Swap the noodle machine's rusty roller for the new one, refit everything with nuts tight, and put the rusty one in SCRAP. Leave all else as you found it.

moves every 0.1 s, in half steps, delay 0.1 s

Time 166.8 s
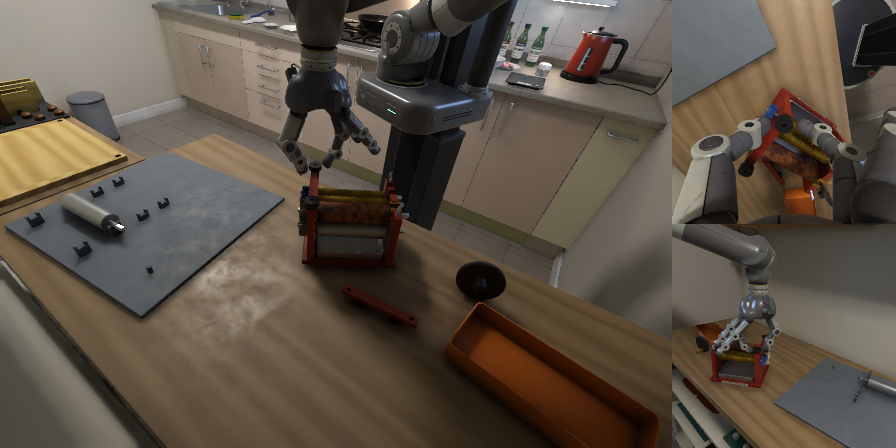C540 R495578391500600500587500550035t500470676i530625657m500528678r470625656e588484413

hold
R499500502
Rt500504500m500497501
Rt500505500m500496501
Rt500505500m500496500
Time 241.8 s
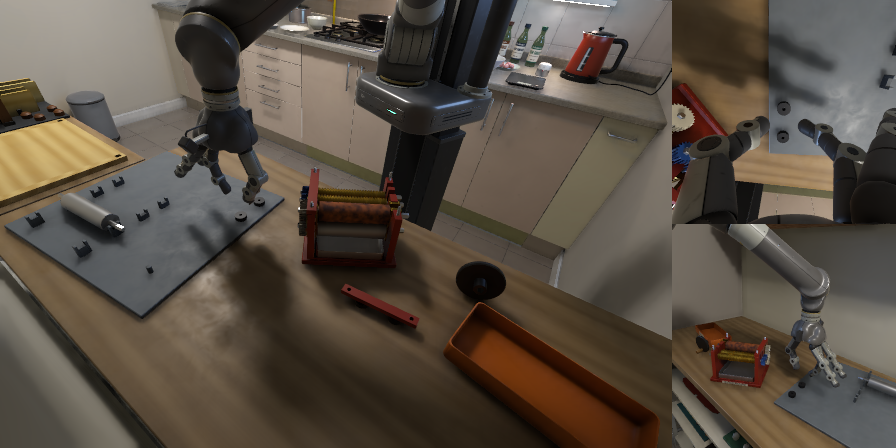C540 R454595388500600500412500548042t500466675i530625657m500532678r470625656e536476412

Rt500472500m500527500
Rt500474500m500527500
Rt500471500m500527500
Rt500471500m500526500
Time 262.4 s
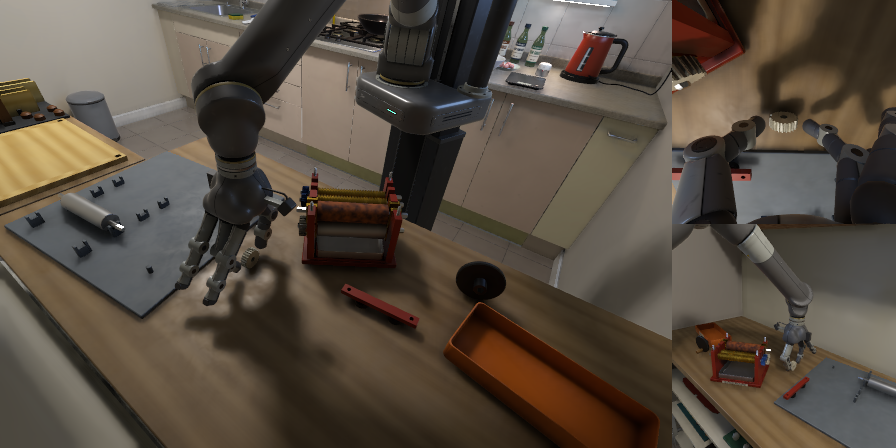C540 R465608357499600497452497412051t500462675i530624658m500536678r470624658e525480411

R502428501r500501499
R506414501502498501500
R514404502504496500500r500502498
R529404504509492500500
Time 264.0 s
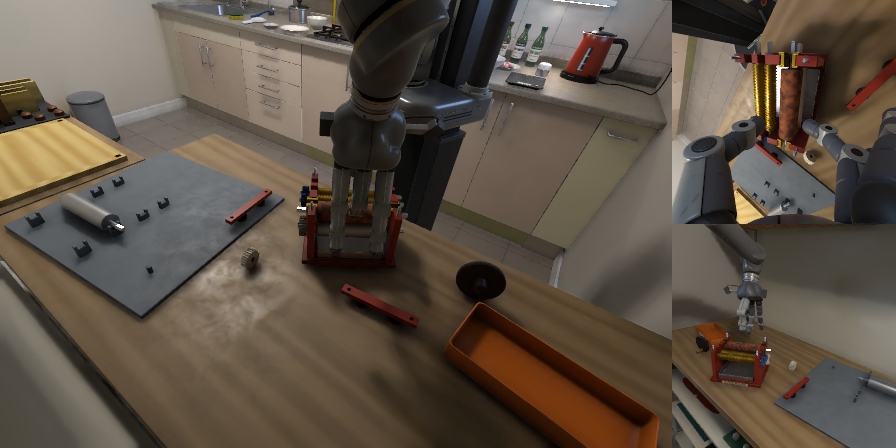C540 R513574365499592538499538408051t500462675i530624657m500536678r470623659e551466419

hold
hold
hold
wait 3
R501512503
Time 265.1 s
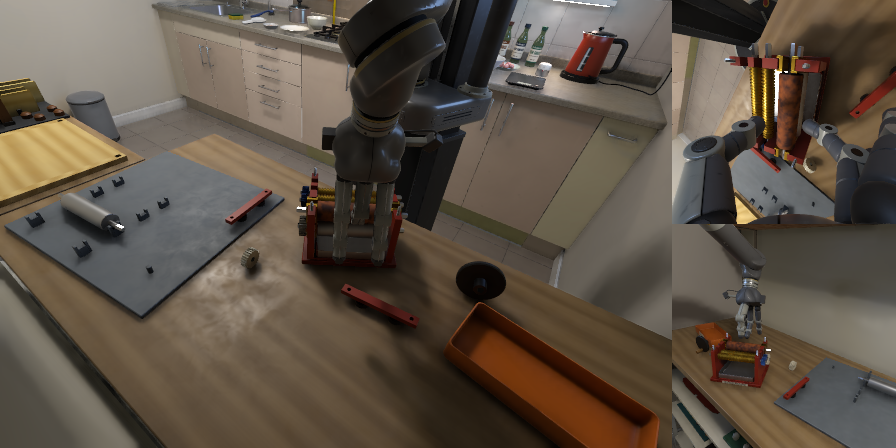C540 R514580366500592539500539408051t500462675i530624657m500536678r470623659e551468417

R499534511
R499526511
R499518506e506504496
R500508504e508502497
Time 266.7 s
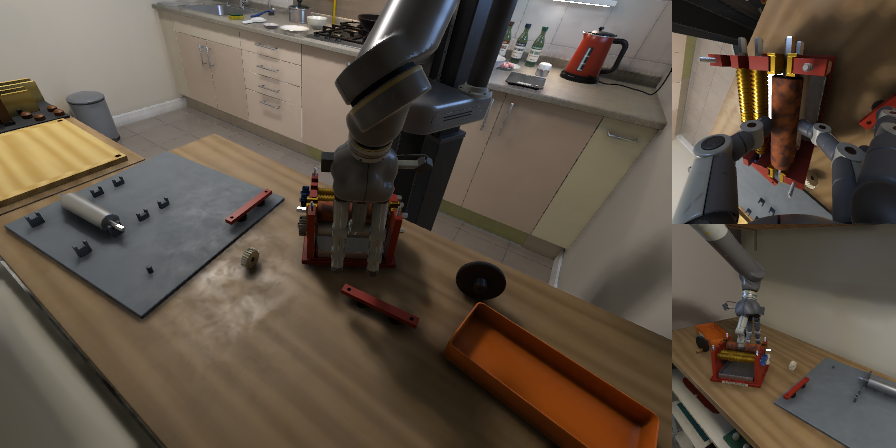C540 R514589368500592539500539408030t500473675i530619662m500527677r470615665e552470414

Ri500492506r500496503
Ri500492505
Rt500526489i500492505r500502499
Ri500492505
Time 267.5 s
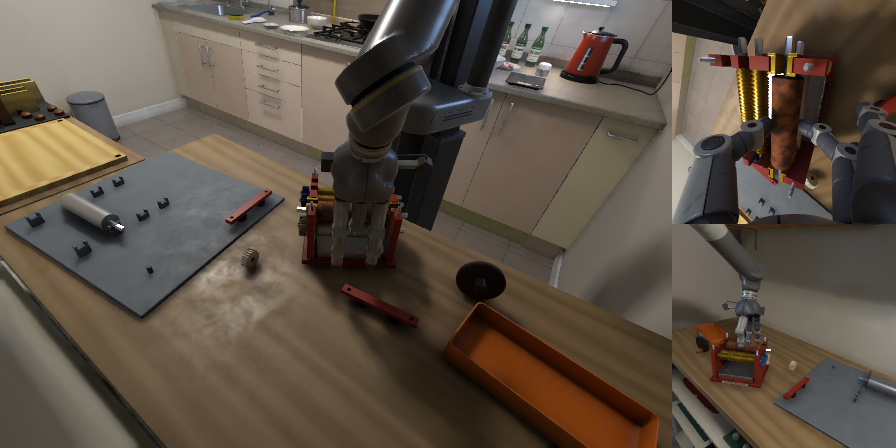C540 R514589368500592539500539408030t500474675i530601674m500527677r470607670e552470414

hold
Ri500498501r500498501
Rr500498501
R500494500
R500482500
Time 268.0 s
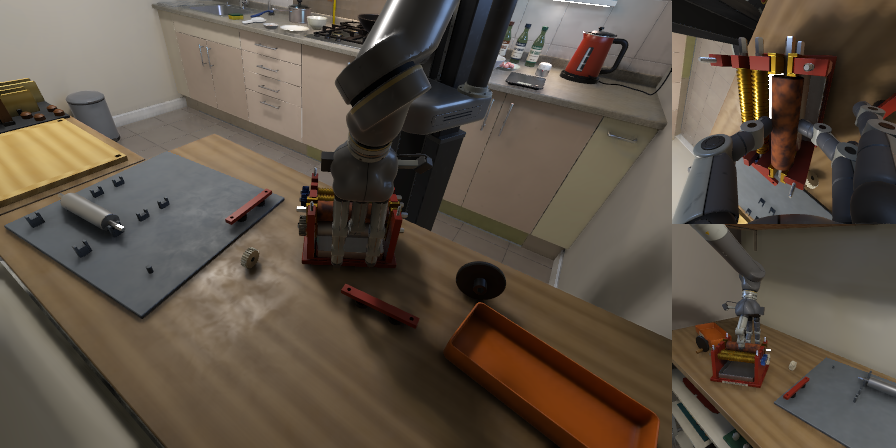C540 R514589368500592539500539408030t500474675i530598675m500527677r470603673e552470414

R500468500
R500460500i500499500r500498501
R500454500
R501452498500502500500
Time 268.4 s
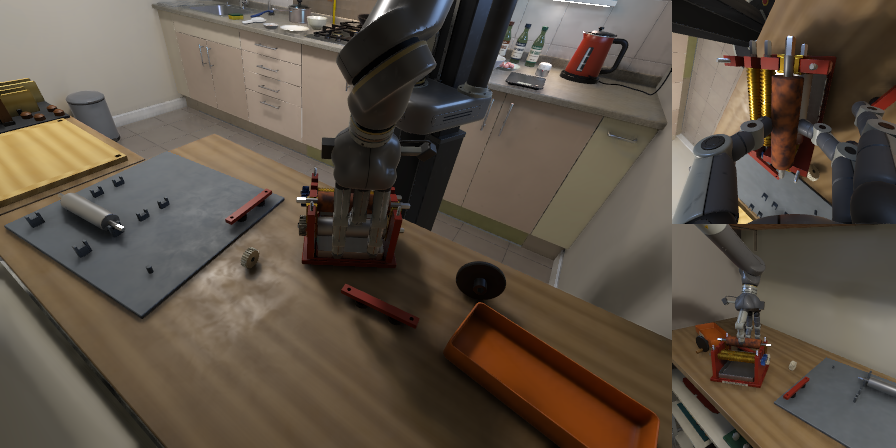C540 R514583368500592539500539408030t500474675i530597676m500527677r470601674e552468417

R505450494i500498501r500498501
R523452478497506503500
R543456458493512506500
R561468444492518507500
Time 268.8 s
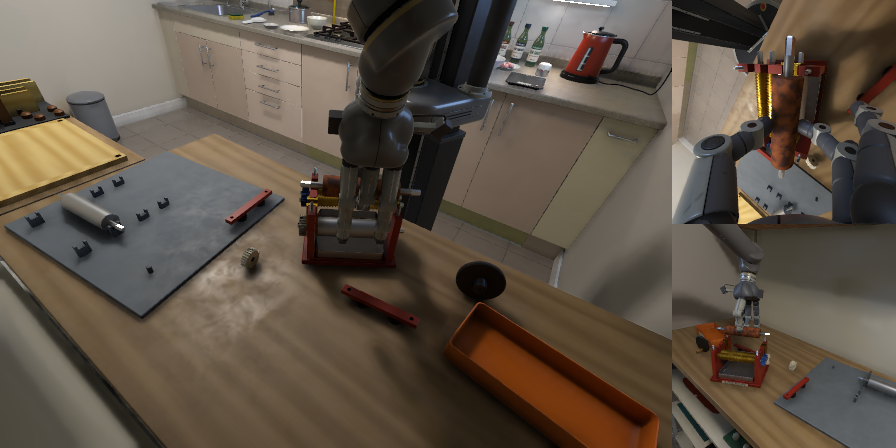C540 R518572365500593536496536407030t500474675i530595676m500527677r470600675e553464420

R568478434490522508500e534514489
R571488431488522508500e537518486
R571492431489520506500e533518485
R571494431489520506500
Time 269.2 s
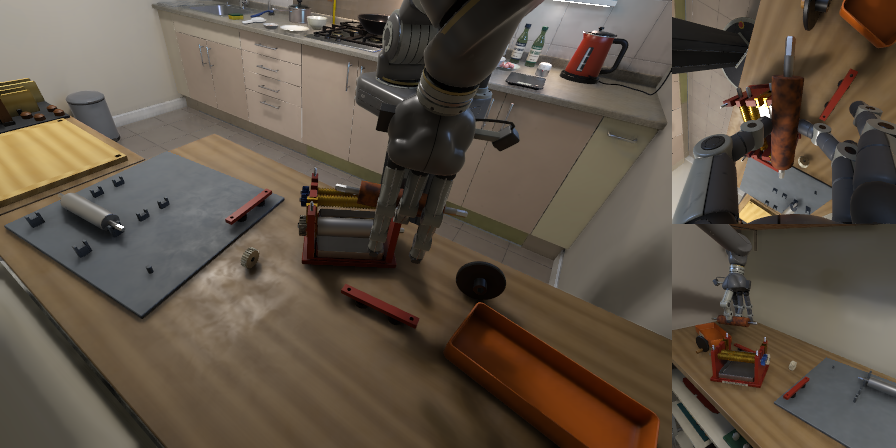C540 R533569350500596529479528407030t500474675i530595677m500527677r470599675e560467419

R571496431487522505500
R570498433487522505500
R570496433487522505500
R569496431487522505500
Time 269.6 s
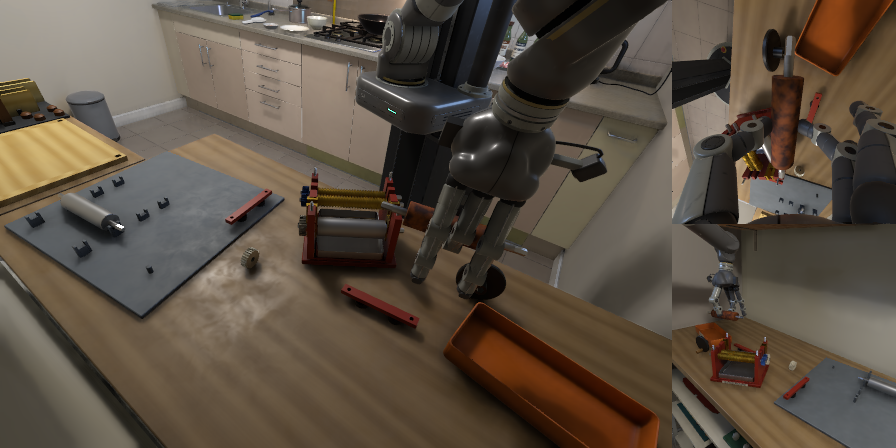C540 R549569335500598521462519410030t500474675i530595677m500527677r470599675e566472414

R571498431486522502500
R571500431486522502500
R569502431486522502500e531548475
R568512432486522502500
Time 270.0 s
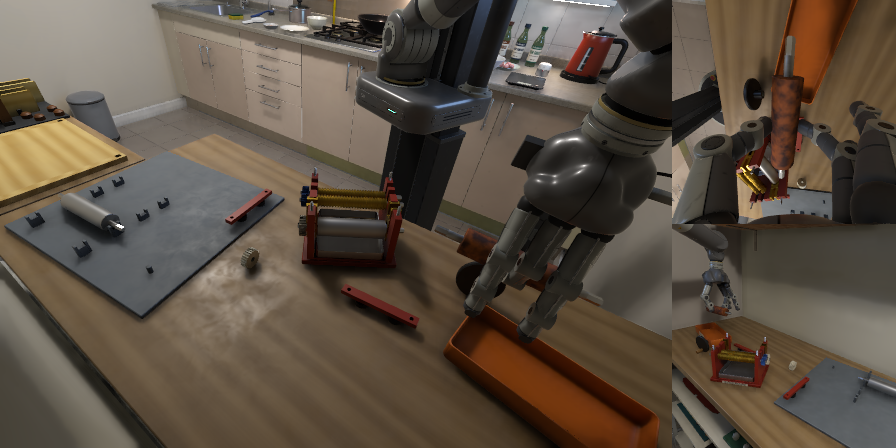C540 R565569319500599511446510416030t500474675i530595677m500527677r470599675e572481409

R567526436487522500500
R557546443488520501500
R546562453491516500500
R531572466492510498500
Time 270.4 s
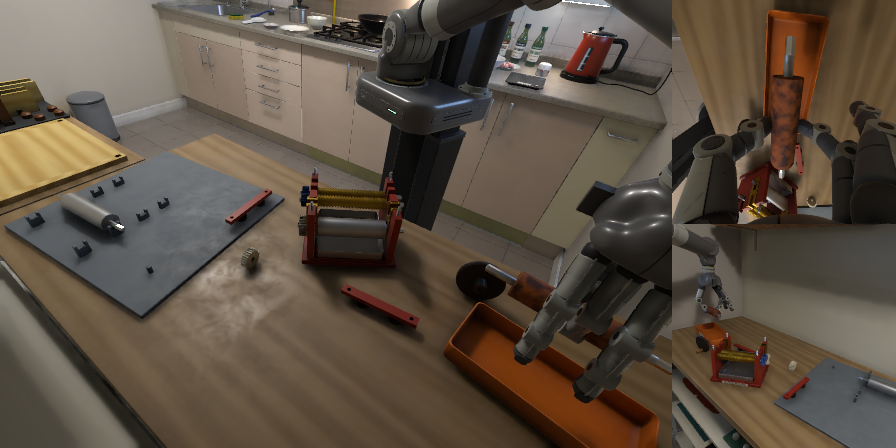C540 R579578305499600504433502425030t500474675i530595677m500527677r470599675e578495402

R516570479494506499500
R507556490
R500538496
R498516499
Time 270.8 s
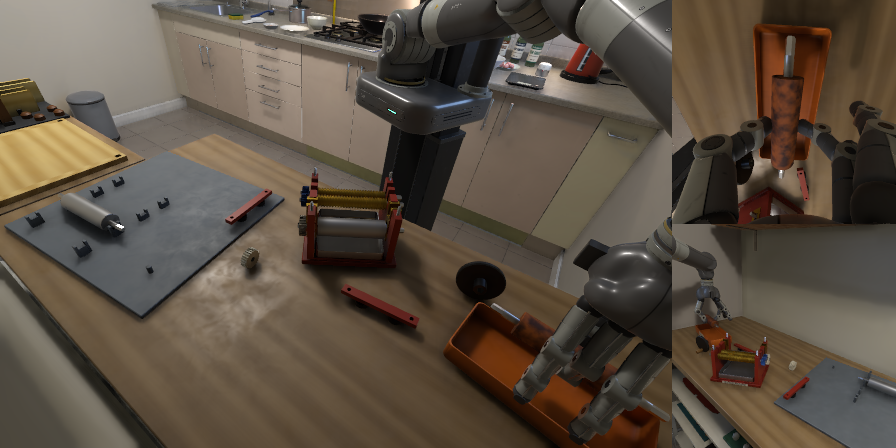C540 R583592301500600501431501428030t500474675i530595677m500527677r470599675e579505398

hold
hold
R499496502
hold
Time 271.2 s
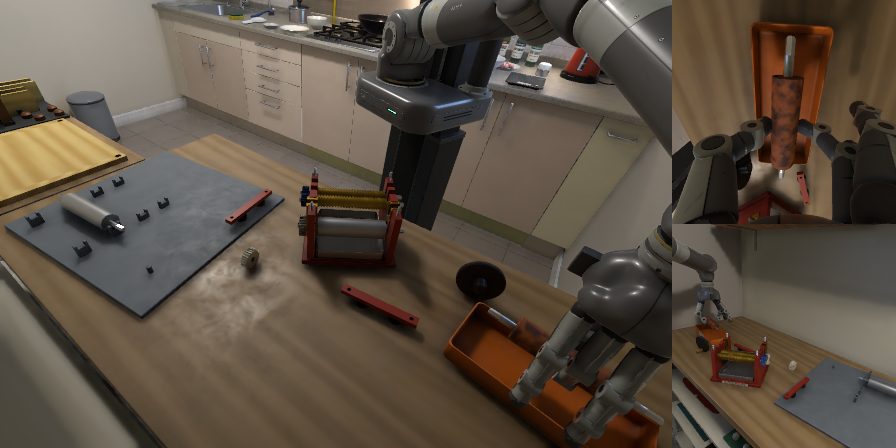C540 R583594301500600501431500428030t500474675i530595677m500527677r470599675e579506398

hold
hold
R498510499
R498528499
R500540500
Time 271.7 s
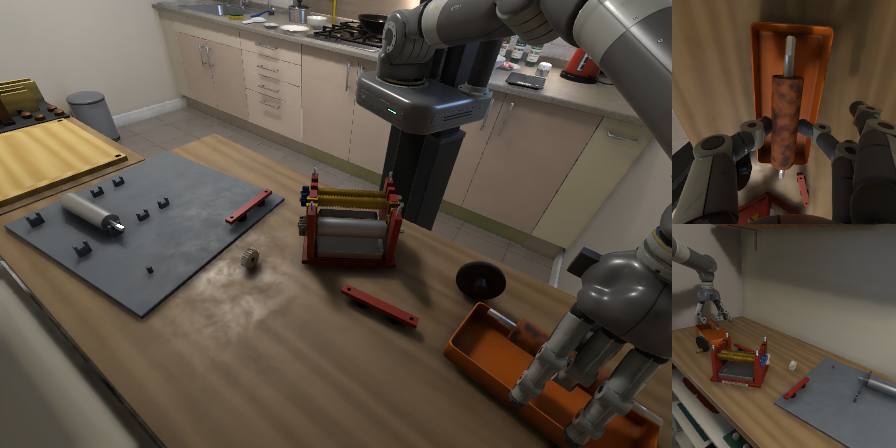C540 R583595301500600500431500428030t500474675i530595677m500527677r470599675e579507397

R500540500
R499534502498500499500
R499530502
R499522502
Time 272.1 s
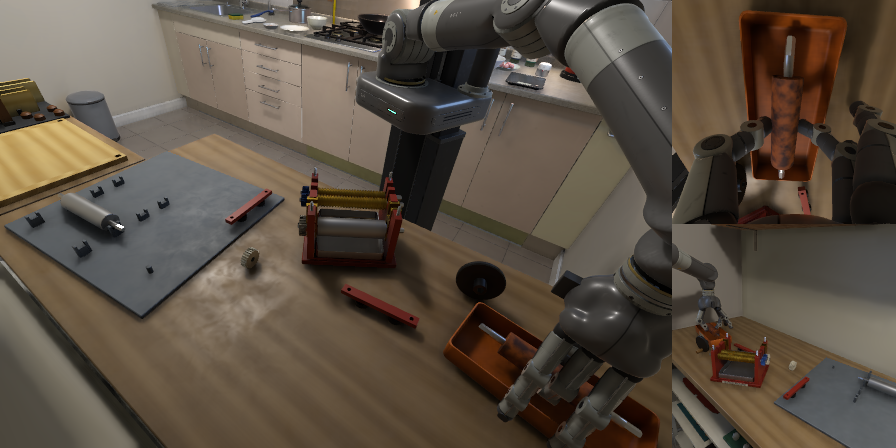C540 R583604300500600500431500428030t500474675i530595677m500527677r470599675e579511396

R499514502
R499504502
hold
hold
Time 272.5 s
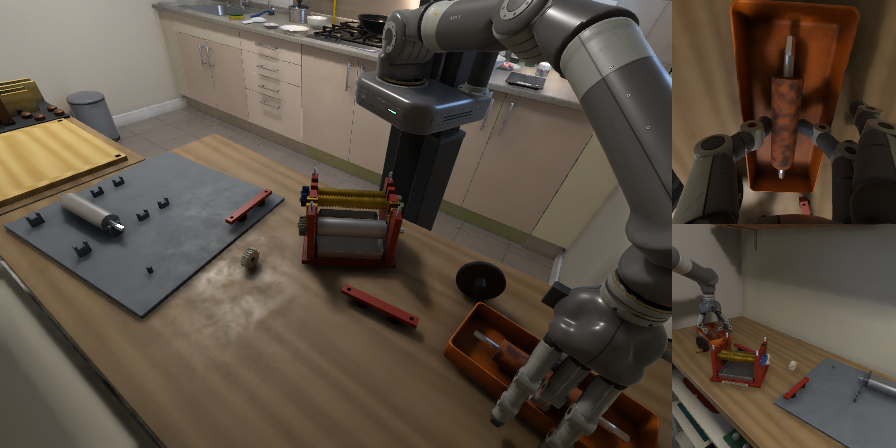C540 R583609301500600500431500428030t500474675i530595677m500527677r470599675e579512396

R500498500t500520493m500466486r500499500
Rt500507498m500488497
Rt500499500m500501500r500501500
Rt500498500m500502500r500501500
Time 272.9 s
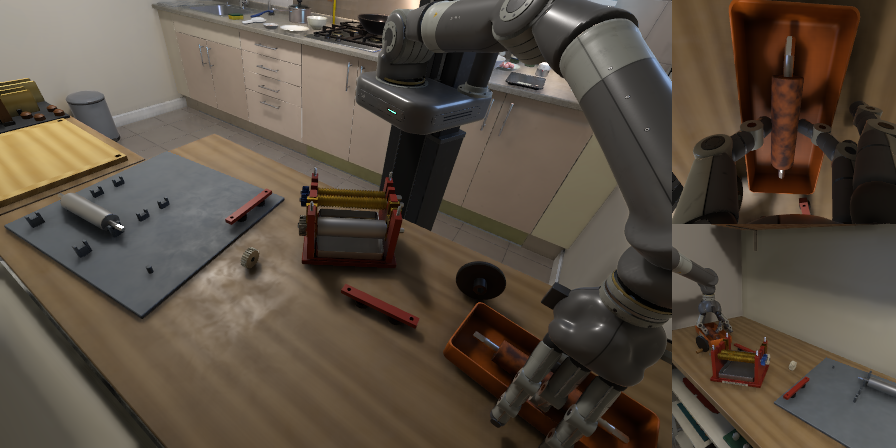C540 R583609300500600500431500428031t500473675i530595677m500528678r470598675e579513396

Rt500497499m500503499
Rt500497499
Rm500502500
Rt500498500m500501500
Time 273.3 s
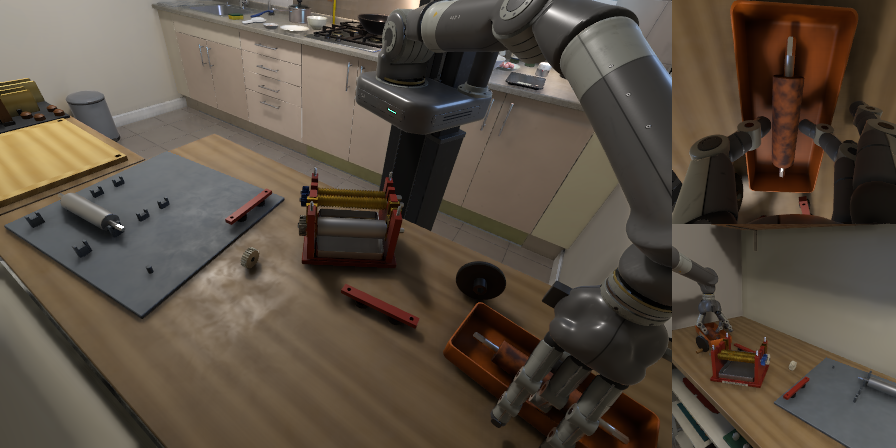C540 R583609300500600500431500428038t500470675i530595677m500531678r470600675e579513396

R499498502
R499484502
R500466500
R500448500t500499501i500510495r500508495
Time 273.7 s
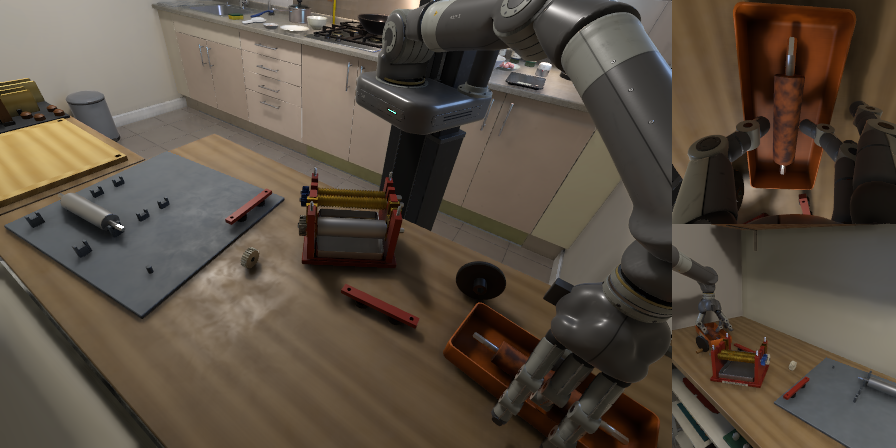C540 R583606301500600500431500428040t500469675i530595677m500532678r470600675e580512396

R499438502t500498501i500517491r500513492
R494424504t500498501i500518489r500514491
R489414506i500515490r500514490
R473410512500498500500i500512491r500512491e494454517
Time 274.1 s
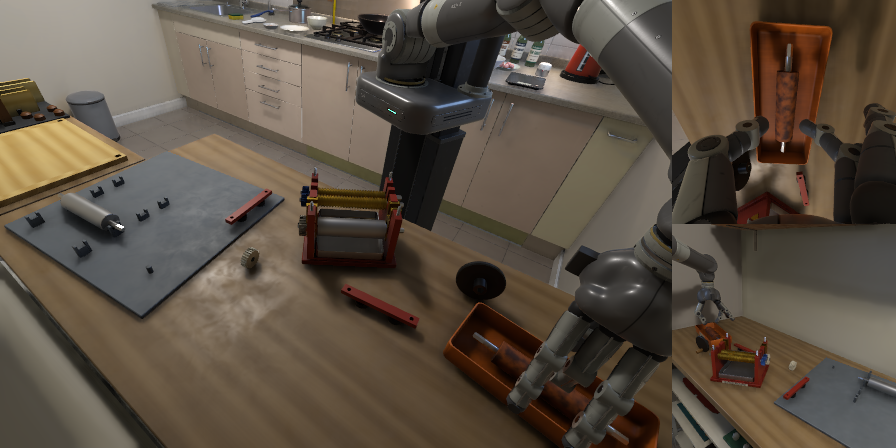C540 R582591301500600499431500428041t500467676i530611668m500532678r470612667e579505398

R457414518t500499500i500511491r500510492
R439428527499498502500
R421444532499496502500t500499500r500503497
R411464536499496502500i500502498
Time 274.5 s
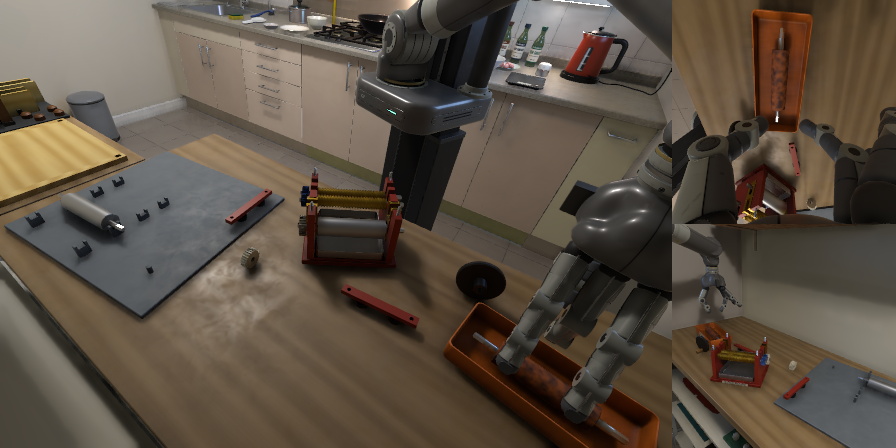C540 R571574305500600498432499427042t500466676i530623658m500532678r470623658e577492403

R406480536498496504500
R407490539498496504500r500504497
R406496541
R403500539497496501500r500503497
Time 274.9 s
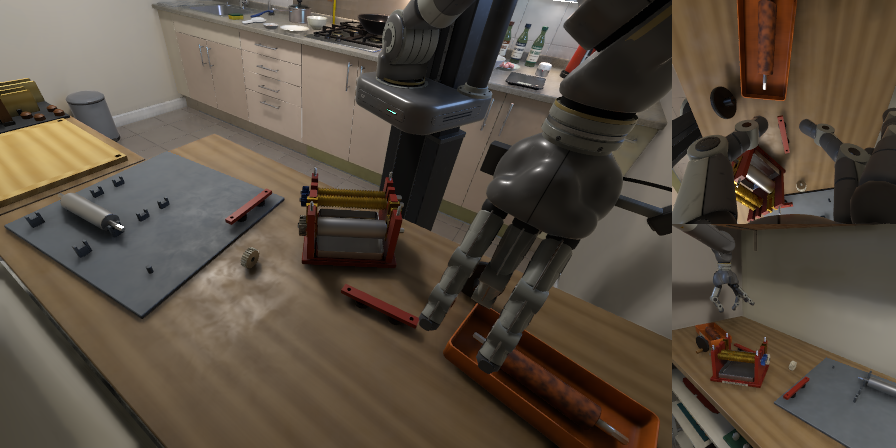C540 R550570314498600496434496425042t500466676i530624657m500532678r470623658e571479410

R403500539497496503500e473468521
R405498540498496504500e475474517
R407498539498496504500e469476514
R403500539497496503500e465478515
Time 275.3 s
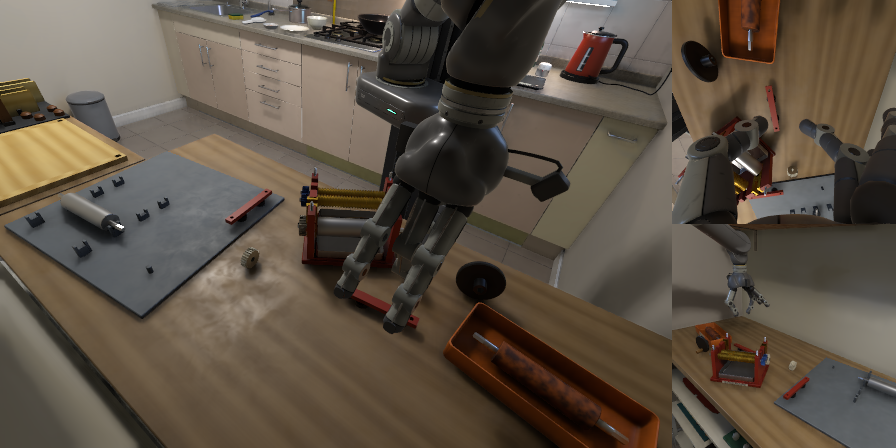C540 R529570322497600494437494423042t500466676i530624657m500532678r470625657e564471415

R402500541
R405498540499498502500
R405500538498496504500
R405500538497496503500
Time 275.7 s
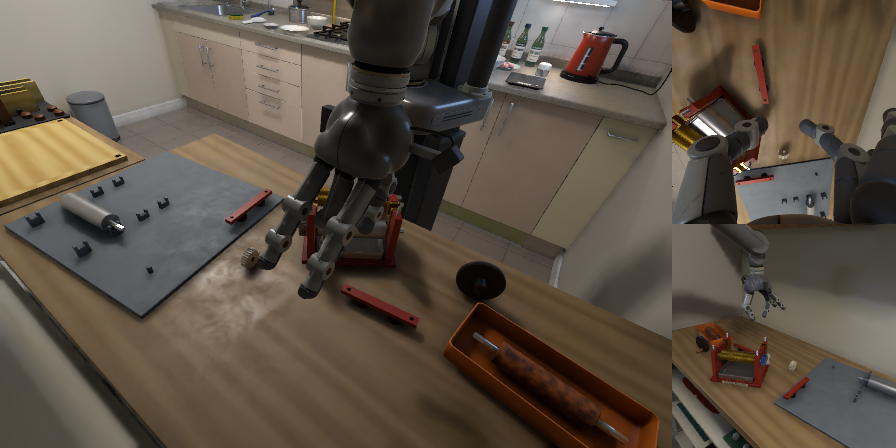C540 R507570331496600492439491421042t500466676i530624657m500532678r470625657e555467418

R405500540497496503500
R405500540497496503500
R405500538497496503500
R405498540499496502500
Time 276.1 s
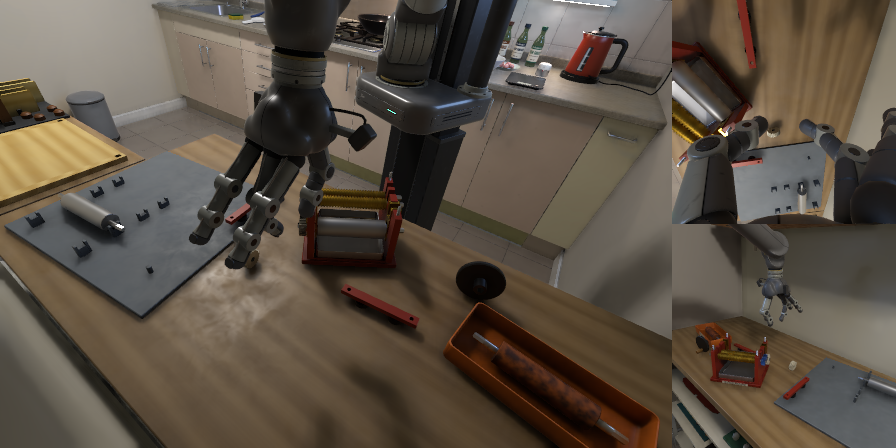C540 R486570340495599489442488420042t500466676i530624657m500532678r470625657e545465421

R403500539499496502500e460504501
R404500537497496503500
R405500538
R405498540497498503500
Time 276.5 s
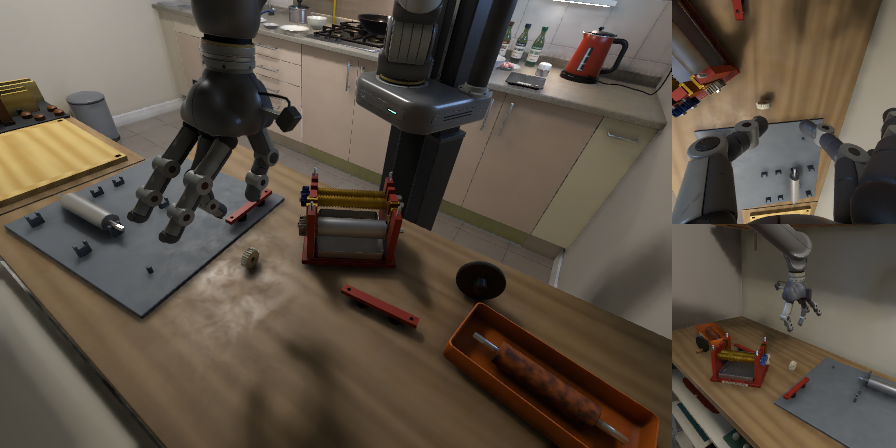C540 R464570348494599488445486418042t500466676i530624657m500532678r470625657e535465421

R405500540497496503500
R405500540497496503500
R405500540498496504500
R403500539498496504500
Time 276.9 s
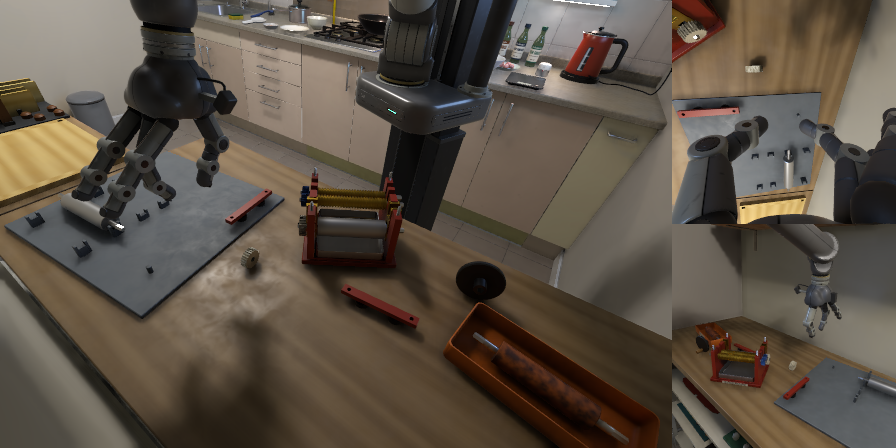C540 R443570357492599485447484417042t500466676i530624657m500532678r470625657e523467423

R405500538497496503500
R405504540497498503500e447526506
R405508540497498503500e445532505
R405516538497498503500
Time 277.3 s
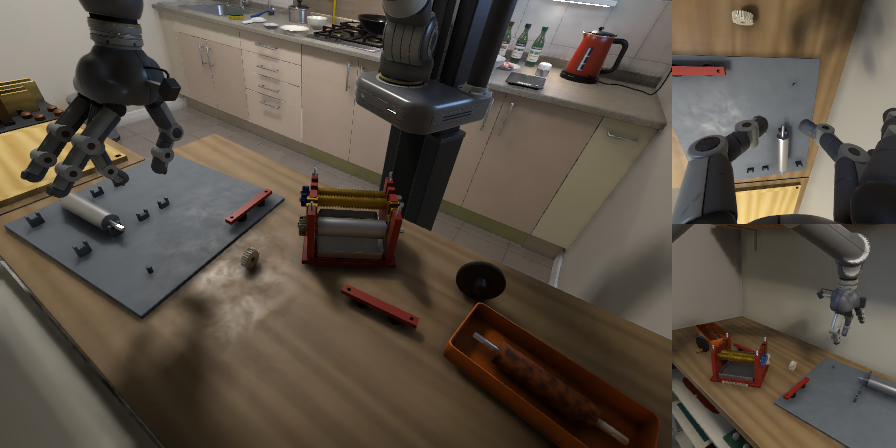C540 R421570365491598483450481416042t500466676i530624657m500532678r470625657e510472425

R405522538497498503500
R410530538
R413538535498498504500
R414548533
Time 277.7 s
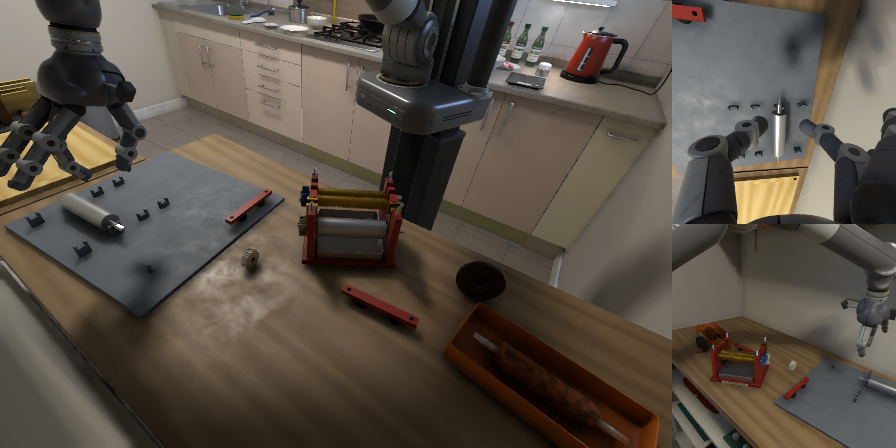C540 R400576374490598482452480415042t500466676i530624657m500532678r470625657e495482427

R419552533497498501500
R427556530
R438554524499500502500
R455542517
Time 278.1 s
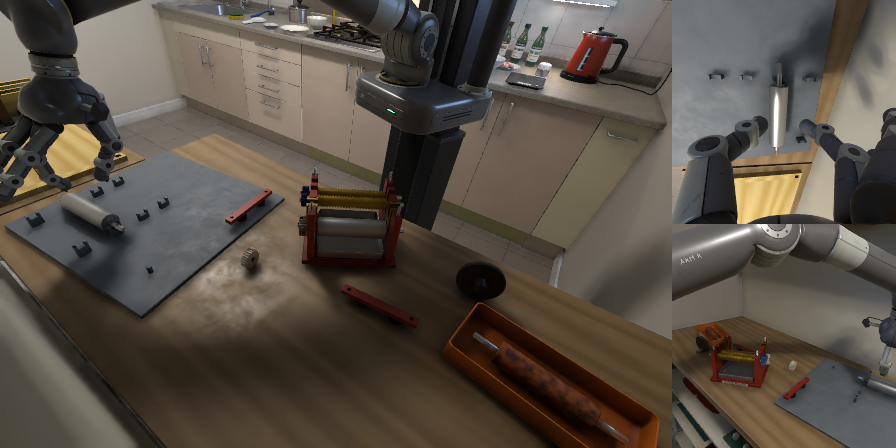C540 R383588381491598481453479414042t500466676i530624657m500532678r470625657e480498431

R471528511
R487514505
hold
R500500500
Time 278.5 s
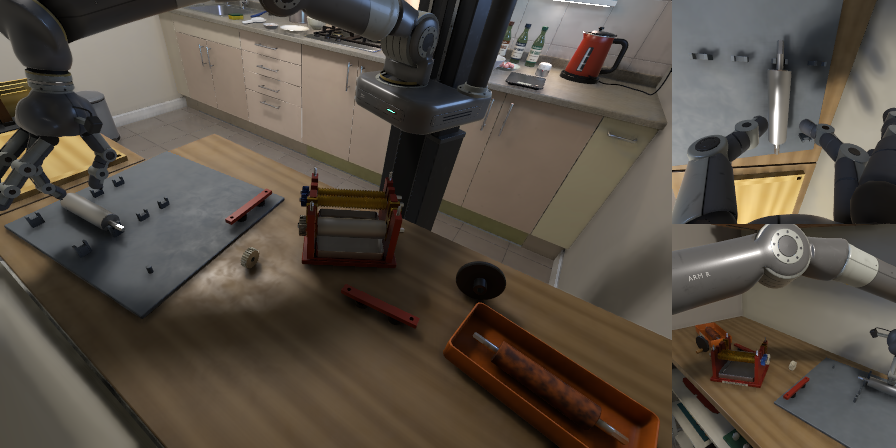C540 R377593383490598481453479414042t500466676i530624657m500532678r470625657e474508433

hold
hold
hold
hold
hold
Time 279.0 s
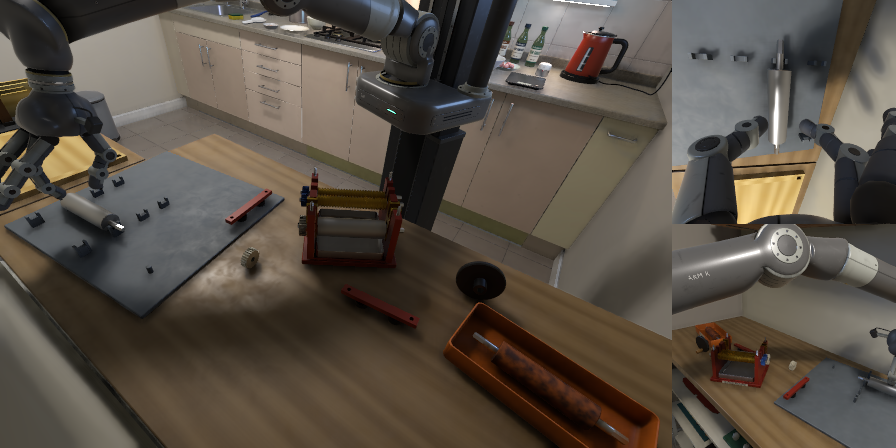C540 R377593383490598481453478415042t500466676i530624657m500532678r470625657e474508433

hold
R500500500
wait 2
Rt500496500m500505500
hold
Rt500496500
hold
R500508500
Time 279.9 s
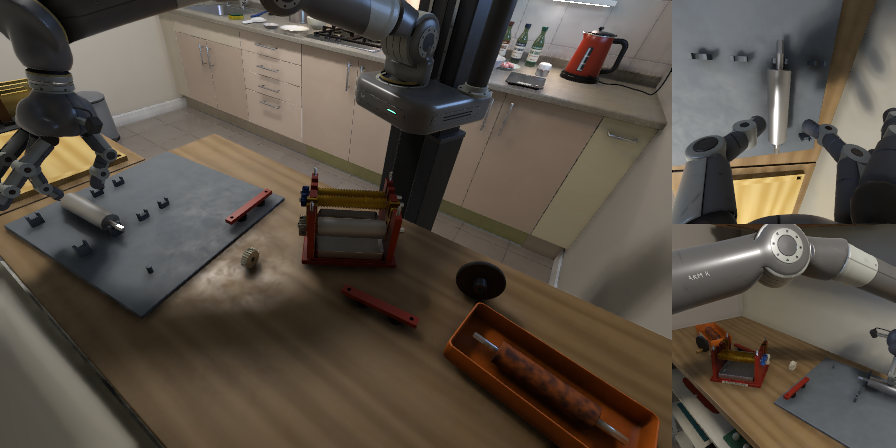C540 R377593383490598481453478415050t500463676i530624657m500536678r470625657e474508433

R503524499
R503536499
R503536499
R500530500
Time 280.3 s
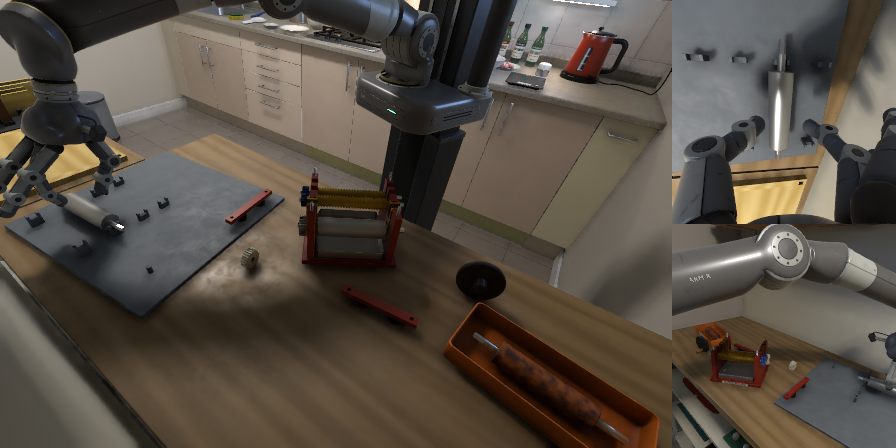C540 R378598383490598481453479415051t500462676i530624657m500536678r470625657e474509433

R500528500
R500528500
R500526500
R500518500
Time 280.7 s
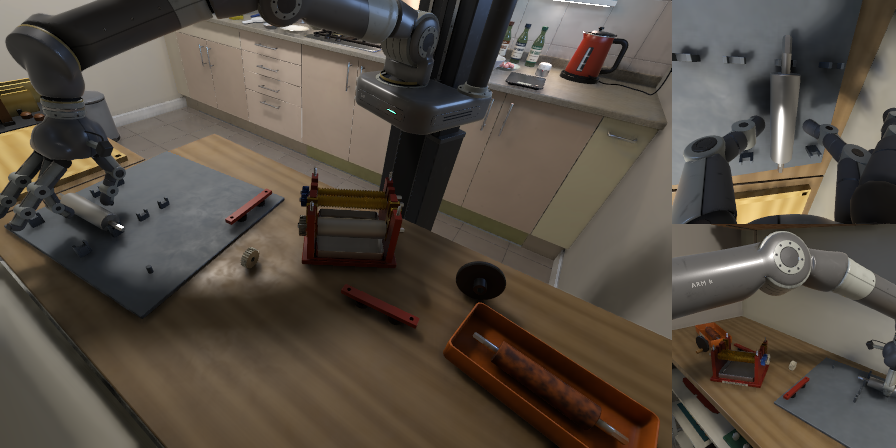C540 R378605382490598481453479414051t500462676i530624657m500536678r470625657e473512432

hold
hold
hold
Rt500508500m500492500
Rt500512500m500489500
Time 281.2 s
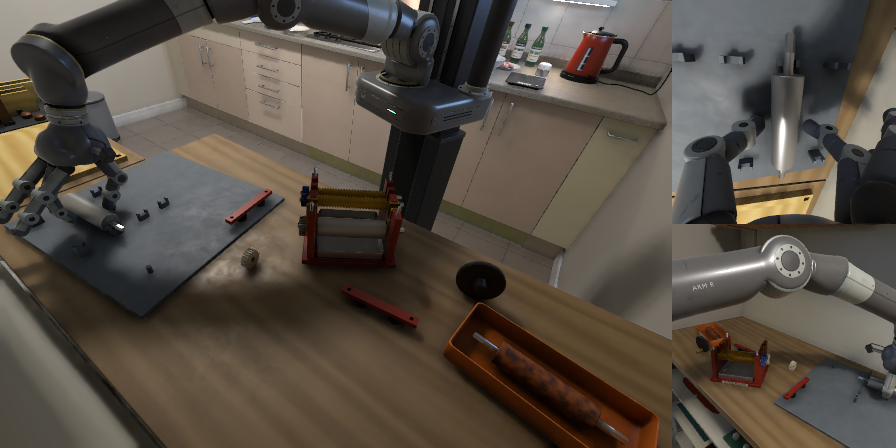C540 R378607382490598481453478415051t500462676i530624657m500536678r470625657e473513432

Rt500512500m500489500
Rt500512500m500489500
Rt500503499i500499501m500492498r500499501
Rt500513494i500495504m500476490r500493506
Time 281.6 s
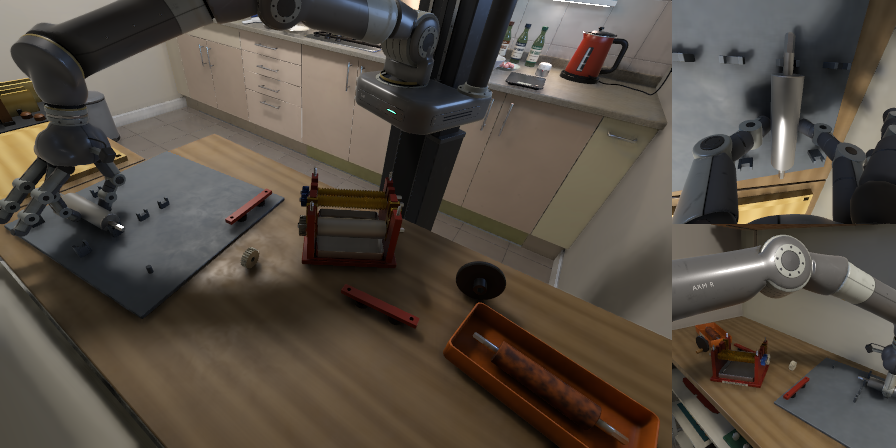C540 R378607382490598481453478415034t500471676i530624657m500529679r470625657e473513432

Rt500523489i500493506m500460480
Rt500527488i500492506m500458479r500492506
Rt500529488i500492506m500457479r500492506
Ri500492506r500492506
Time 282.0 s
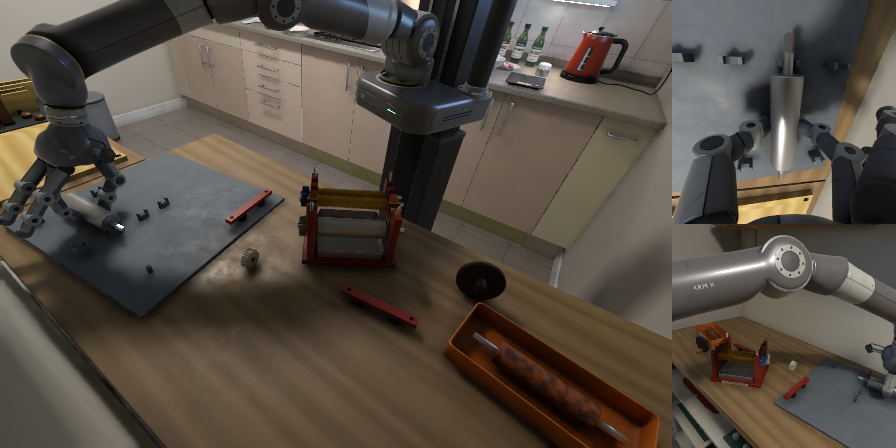C540 R378608382490598481453478414031t500472675i530618662m500527677r470618662e473513432

Rt500528489i500492505r500492505
Ri500492505r500492505
Ri500492505r500492505
Ri500492505r500492505
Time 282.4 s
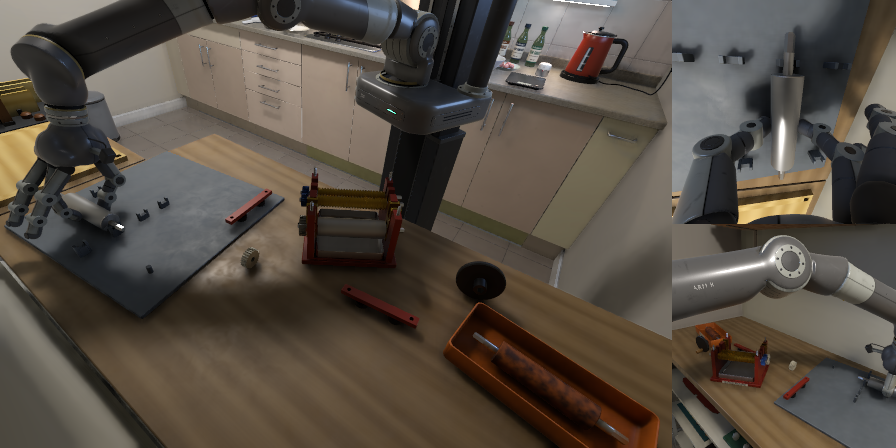C540 R378608382490598481453478415031t500473675i530608669m500527678r470608669e473513432

R502498501i500492504r500492505
Ri500491504r500493504
R502496501
hold
